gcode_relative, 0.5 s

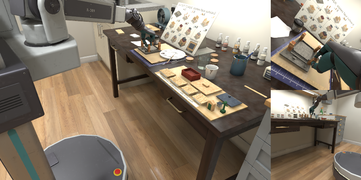R 686 113 834, 4 -2 -100, 97 -25 4, 0, tips 16 37 122, 16 67 123, 7 33 70, -8 29 64, -18 30 57. Base. Camera -150 -777 1267, 53 65 -54, 77 -64 -2

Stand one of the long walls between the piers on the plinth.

G91 G1 X-18.5 Y-48.9 Z6.6 A-3.1 B5.1 C-15.5 S35.5
M100 (thumb) -0.7 -24.7 0.1
M100 (index) -0.5 21.3 -0.4
M100 (middle) -0.9 3.4 14.5
M100 (ring) -0.7 2.0 12.8
M100 (little) -0.5 1.1 10.7
